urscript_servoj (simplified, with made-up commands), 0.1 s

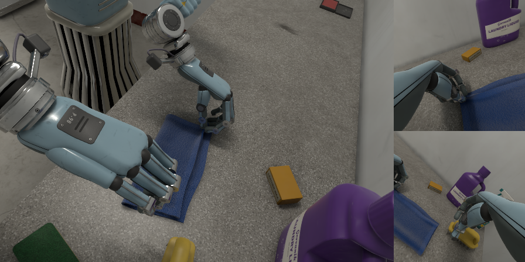R joints 2 73 26 91 87 -67 -19, 483 -504 157, 0 0 -100, 98 21 0, 35, tips 16 63 127, 25 115 127, 6 115 128, -11 116 122, -28 118 106. L joints 93 1 -90 76 41 -77 127, 522 -243 34, -1 -32 -95, -97 -21 9, 0, tips 16 -79 126, 25 -90 128, 6 -91 127, -11 -90 123, -28 -93 107. Torso joints 429. Camera 595 -658 518, -15 61 -78, 90 40 15
right: servoj([0.0297, 1.2661, 0.4508, 1.5843, 1.5143, -1.1711, -0.3342])
right: rq_move(171)
right: set_thumb([0.016, 0.063, 0.127])
right: set_index([0.025, 0.115, 0.127])
right: set_middle([0.006, 0.115, 0.128])
right: set_ring([-0.011, 0.116, 0.122])
right: set_little([-0.028, 0.118, 0.106])
left: servoj([1.6232, 0.0228, -1.5681, 1.3275, 0.7203, -1.3499, 2.2163])
left: rq_move(255)
left: set_thumb([0.016, -0.079, 0.126])
left: set_index([0.025, -0.090, 0.128])
left: set_middle([0.006, -0.091, 0.127])
left: set_ring([-0.011, -0.090, 0.123])
left: set_little([-0.028, -0.093, 0.107])
set_torso([0.429])

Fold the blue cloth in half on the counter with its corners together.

right: rq_move(172)
right: set_little([-0.027, 0.118, 0.106])
left: servoj([1.6118, 0.0150, -1.5757, 1.3152, 0.7096, -1.3412, 2.2183])
left: set_thumb([0.018, -0.093, 0.120])
left: set_index([0.022, -0.079, 0.123])
left: set_middle([0.006, -0.083, 0.124])
left: set_ring([-0.011, -0.091, 0.123])
left: set_little([-0.028, -0.094, 0.107])
